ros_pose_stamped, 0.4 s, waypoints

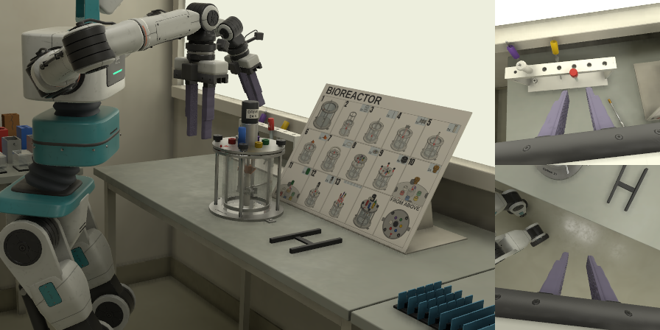R 400 -270 281, 0 0 -100, 79 -62 0, 36. L 503 439 249, 34 28 -90, 63 -77 0, 34. Base. Camera 585 -1874 607, -4 97 -24, 100 5 4
right_pose: {position: {x: 0.4000, y: -0.2699, z: 0.2807}, orientation: {x: 0.900, y: 0.436, z: 0.000, w: 0.002}}
right_gripper: {position: 0.0360}
left_pose: {position: {x: 0.5035, y: 0.4394, z: 0.2489}, orientation: {x: -0.917, y: -0.329, z: -0.212, w: 0.074}}
left_gripper: {position: 0.0341}
base: {forward: 0.0000, left: 0.0000, turn_left: 0.000}

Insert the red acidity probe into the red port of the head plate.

right_pose: {position: {x: 0.3999, y: -0.2701, z: 0.2802}, orientation: {x: 0.900, y: 0.436, z: -0.001, w: 0.002}}
left_pose: {position: {x: 0.5546, y: 0.4860, z: 0.2201}, orientation: {x: -0.920, y: -0.305, z: -0.235, w: 0.079}}
